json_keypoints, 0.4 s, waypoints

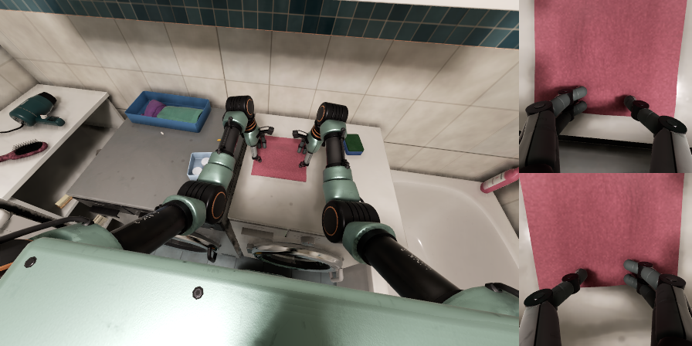R 611 -91 870, 4 20 -98, 100 -1 4, 52, tips 0 -35 145, 12 34 146, -12 34 146. L 612 80 870, 5 -27 -96, -100 0 -5, 53, tips 0 35 145, 12 -34 147, -12 -35 146. Base. Head 9 57. Camera 121 10 1487, 53 8 -84, 15 -99 0
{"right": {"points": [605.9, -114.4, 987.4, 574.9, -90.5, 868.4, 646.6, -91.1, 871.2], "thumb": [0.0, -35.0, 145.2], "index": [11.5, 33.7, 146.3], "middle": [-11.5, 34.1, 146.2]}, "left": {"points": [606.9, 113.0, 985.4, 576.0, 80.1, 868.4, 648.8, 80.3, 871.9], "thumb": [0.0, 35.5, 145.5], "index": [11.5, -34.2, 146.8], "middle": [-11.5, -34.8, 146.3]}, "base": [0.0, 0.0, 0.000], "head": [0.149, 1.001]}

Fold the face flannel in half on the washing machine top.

{"right": {"points": [606.4, -114.5, 983.4, 592.6, -90.8, 865.1, 629.9, -91.1, 866.6], "thumb": [0.0, -15.9, 145.3], "index": [11.5, 15.3, 146.4], "middle": [-11.5, 16.2, 146.2]}, "left": {"points": [606.0, 113.7, 981.3, 593.9, 81.0, 865.0, 630.9, 81.1, 867.1], "thumb": [0.0, 16.2, 145.5], "index": [11.5, -14.6, 146.9], "middle": [-11.5, -15.9, 147.0]}, "base": [0.0, 0.1, 0.000], "head": [0.147, 1.000]}
